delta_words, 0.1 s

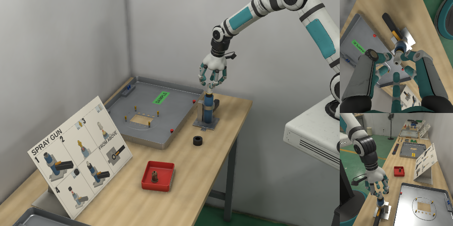R 172 964 1762, -17 98 14, -41 6 -91, 44, tips 0 -31 147, 28 -9 146, 17 24 146, -17 24 146, -28 -10 146. Camera 1191, 0 54 84, 100 1 0

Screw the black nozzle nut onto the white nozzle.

R left 7 up 14 near 20 ccw 5 tipright 1 open 16t500492500i508498500m505506500r495507500l492498500
